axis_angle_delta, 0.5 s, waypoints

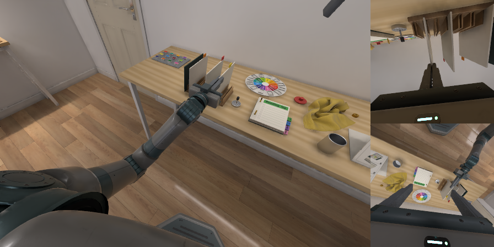R 555 -199 435, 27 18 -94, -3 98 18, 128. L 728 61 147, 96 -27 0, 27 96 0, 3. Base. Head 19 49. Camera 129 24 510, 62 21 -76, 32 -95 0

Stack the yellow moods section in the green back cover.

right position: 0.0 0.0 0.0; rotation: -1.00 -0.01 0.02 0.1
left position: -2.4 -2.9 7.2; rotation: 0.97 -0.11 -0.23 6.1; gripper: 0.0
base: 0.0 0.0 0.0
